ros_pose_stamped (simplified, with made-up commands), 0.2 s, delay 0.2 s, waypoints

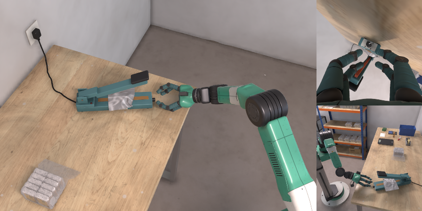R 232 -706 58, 72 -57 -40, 39 80 -44, 29, tips 18 -23 146, 18 22 147, -18 22 146, -18 -22 146. Camera 648 129 1214, -27 -55 -79, -91 41 2
pose: {position: {x: 0.2322, y: -0.7058, z: 0.0580}, orientation: {x: 0.069, y: 0.834, z: -0.305, w: 0.455}}
gripper: {position: 0.0291}
thumb: {thumb_x: 0.0182, thumb_y: -0.0227, thumb_z: 0.1464}
index: {index_x: 0.0184, index_y: 0.0225, index_z: 0.1466}
middle: {middle_x: -0.0184, middle_y: 0.0225, middle_z: 0.1463}
ring: {ring_x: -0.0184, ring_y: -0.0224, ring_z: 0.1463}

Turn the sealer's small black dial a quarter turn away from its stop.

pose: {position: {x: 0.2320, y: -0.7211, z: 0.0480}, orientation: {x: 0.005, y: 0.834, z: -0.309, w: 0.458}}
gripper: {position: 0.0292}
thumb: {thumb_x: 0.0182, thumb_y: -0.0233, thumb_z: 0.1464}
index: {index_x: 0.0184, index_y: 0.0225, index_z: 0.1463}
middle: {middle_x: -0.0184, middle_y: 0.0228, middle_z: 0.1464}
ring: {ring_x: -0.0184, ring_y: -0.0228, ring_z: 0.1464}
